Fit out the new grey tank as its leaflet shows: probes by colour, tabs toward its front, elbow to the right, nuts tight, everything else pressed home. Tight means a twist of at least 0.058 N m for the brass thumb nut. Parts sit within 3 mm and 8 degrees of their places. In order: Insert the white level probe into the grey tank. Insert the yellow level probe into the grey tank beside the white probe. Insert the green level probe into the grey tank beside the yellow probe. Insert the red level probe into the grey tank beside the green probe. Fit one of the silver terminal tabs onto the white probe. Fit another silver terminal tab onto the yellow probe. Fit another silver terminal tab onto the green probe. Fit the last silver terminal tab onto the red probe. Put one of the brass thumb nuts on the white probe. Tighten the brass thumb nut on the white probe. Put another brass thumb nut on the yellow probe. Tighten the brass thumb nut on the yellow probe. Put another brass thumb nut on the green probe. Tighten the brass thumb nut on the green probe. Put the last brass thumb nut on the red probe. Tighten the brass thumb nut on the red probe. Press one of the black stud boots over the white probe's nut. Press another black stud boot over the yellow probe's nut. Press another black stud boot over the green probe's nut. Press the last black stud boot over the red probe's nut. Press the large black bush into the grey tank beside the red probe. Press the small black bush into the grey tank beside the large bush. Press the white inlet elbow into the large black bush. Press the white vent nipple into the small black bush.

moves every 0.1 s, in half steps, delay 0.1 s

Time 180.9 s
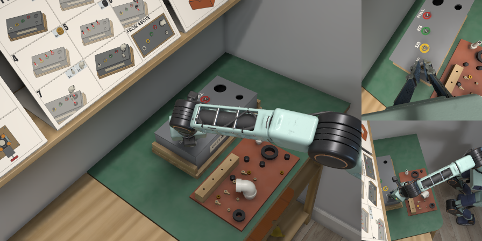C545 R482737466498585552600500505016e558658386

R500500500500430500500
R500500500498416501500
R502500499498410501500
R500500500498412501500
R499498498498418501500
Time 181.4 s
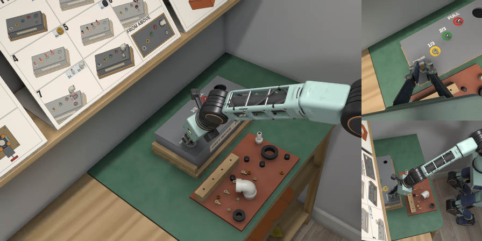C545 R482737466466585540576500565017e575644396

R500498500498422501500
R500500500498424501500
R498498501498428501500
R499498503497446503500
R501498502497470503483
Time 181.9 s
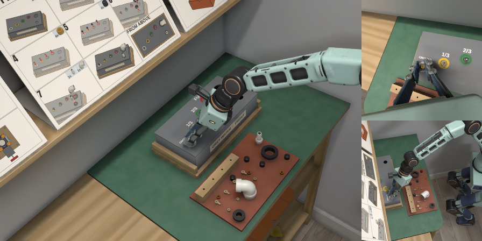C545 R482737465448585508514500599017e590645420

R500500500498498501500
R499500498500524500500
R500502500499552498500
R500504500499570498500
R500504500500576500500
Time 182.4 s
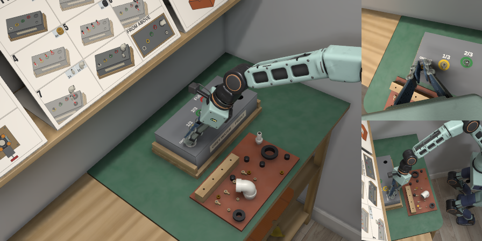C545 R482736465448585510521501598011e589644418

R501504502500578500500
R501504502497582499500
R501504502497590499500
R501502502500592500500
R500502500502586499500
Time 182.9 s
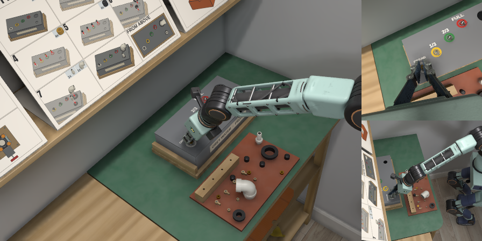C545 R482737466470586542583501556010e573645394

R500500500502570499500
R500500500503552501500
R500500500501526502510
R500500500500498500507
R500502500500472500500
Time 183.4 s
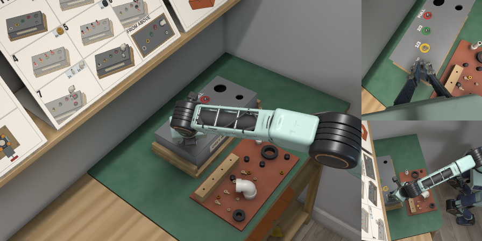C545 R482737465499585552600500503011e558659386

R500502500501446502500
R500500500498426501500
R502500499498414501500
R500500500498410501500
R500498500500412500500
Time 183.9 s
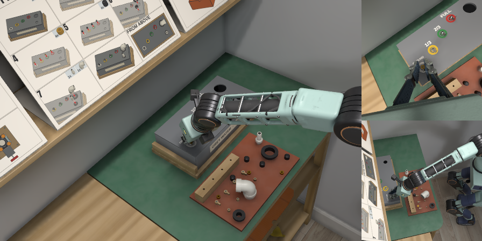C545 R482738466472585544585500553017e572646392

R500498500498420501500
R500500500498422501500
R501498502498422501500
R498498501498432501500e533524586
R498498501497450503500
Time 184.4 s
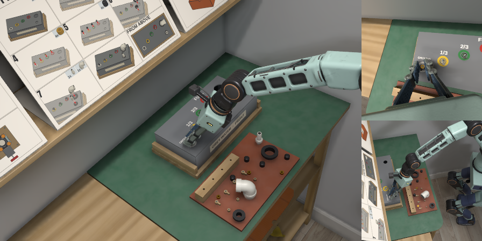C545 R482737465449585513524499597017e588644417

R497500499496476502483
R501500502498506501500
R500502500500532500500
R500502500500556500500
R500502500499568498500
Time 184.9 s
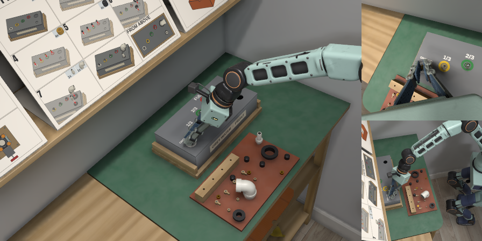C545 R482736466447585506513501599011e590645421

R502502499499574498500
R503502501500566500500
R503500501500548500500
R500500500500530500510
R500500500500514500507
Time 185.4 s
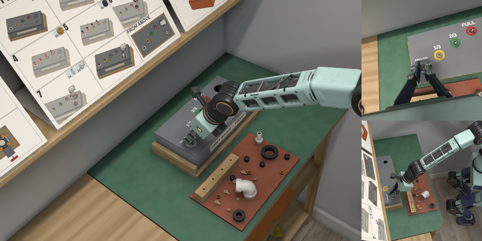C545 R482737466460585534566500576010e579642400

hold
hold
R501500497500502500500
R506498493500508500500
R509498490500514500500
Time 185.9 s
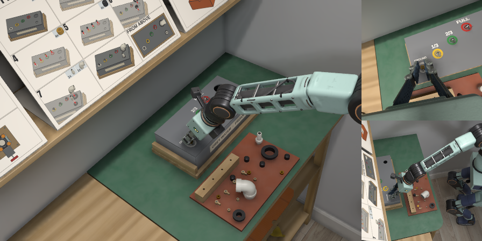C545 R482737466463585537571500571017e578643398

R510498487500516500500
R510500492500502500500
R506500500500470500500
R508500508497446499500
R506500510497434499500
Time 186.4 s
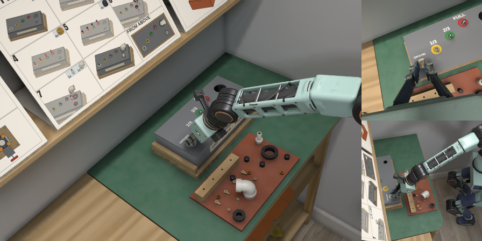C545 R484737463462585537570500571017e580641396

R504498509500428500500
R500498511501426502500
R500498511499430503500
R498498510499446503500
R499498507499462503500
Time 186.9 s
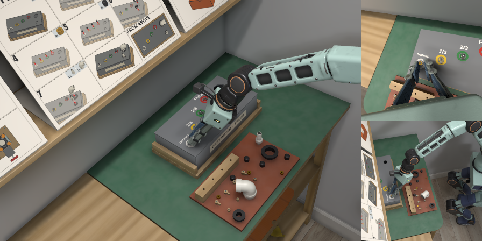C545 R485736466448585508514500599017e592643420

R499498503498480501500
R501500502
R496500495
R494500492
R491502493
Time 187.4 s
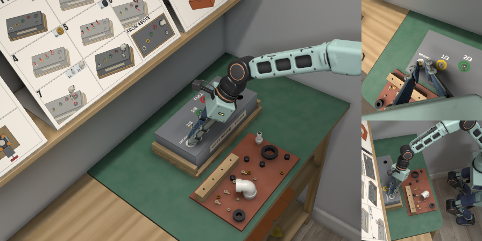C545 R485736467447585498497501600017e594647427

R485502495
R486504497
R491504499
hold
hold
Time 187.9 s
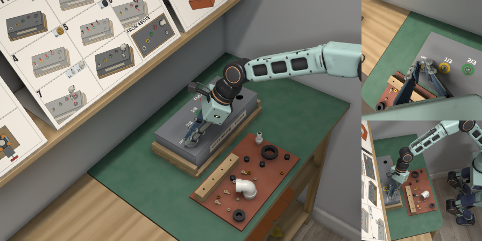C545 R482737466447585498497501600017e591648427

hold
hold
hold
R500498500
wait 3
R500500500500502500500
R499500498500504500483
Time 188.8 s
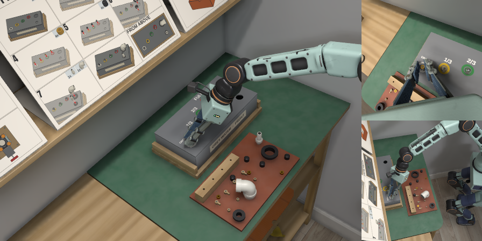C545 R482736466447585498497501600017e591648427

hold
R500500500
hold
hold
hold
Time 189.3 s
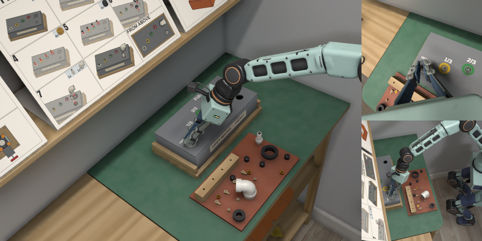C545 R482736465447585498499501600010e591647426

R500500500500502500500
R501504502500512500500
R500510500500524500500
R500512500502542499500
R500514500499558498500
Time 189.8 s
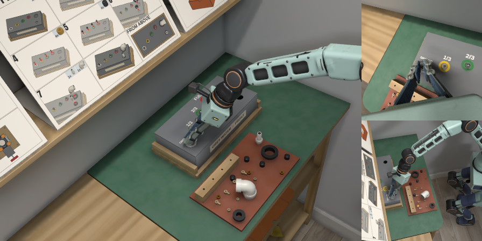C545 R482736465446584506512501599010e591646423

R500514500499564498500
R500512500499562498500
R500510500499550498500
R500506500497534499500
R500504500497518499500
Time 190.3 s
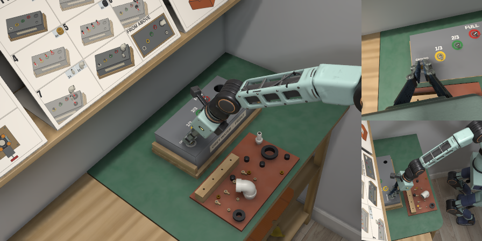C545 R482737465457585532560500580010e581642403

R500500500500506500510
R500500500500500500507
hold
R500500500
R500500500500498500500
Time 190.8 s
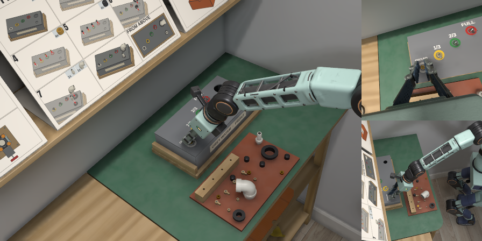C545 R482737466459585533564501577017e580642401

R500500500500484500500
R498500501500464500500
R501500502500442500500
R500500500500428500500
R500496500498434501500e534518581
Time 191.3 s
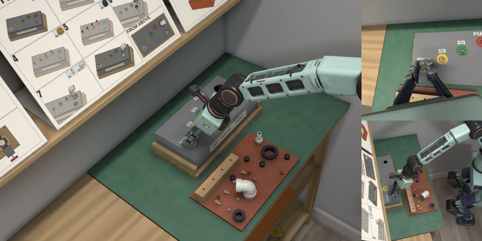C545 R482737465451585519536500593017e585642409

R497496499498450501500
R497498497499470503500
hold
hold
R500500500500500500500
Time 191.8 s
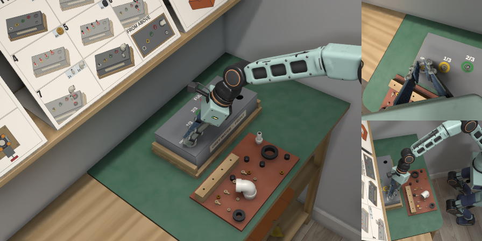C545 R482736465446584502505501600017e590646423

hold
hold
R502502499500484500500
R502502499500470500483
R503502503500478500500
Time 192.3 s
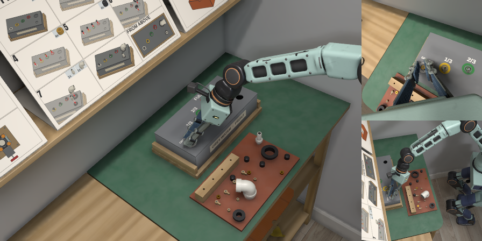C545 R482736465447585498497500600017e590646424

R500500500
hold
hold
R500500500500500500500
hold
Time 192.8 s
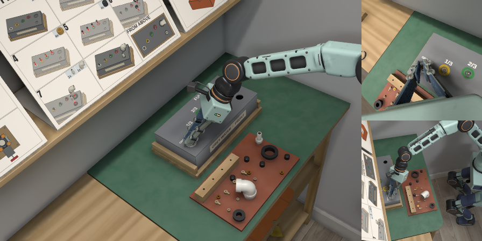C545 R482736465447584494491501600010e591648428

R500504500500508500500
R500508500500520500500
R500512500499534498500
R500514500499546498500
R500514500499556498500
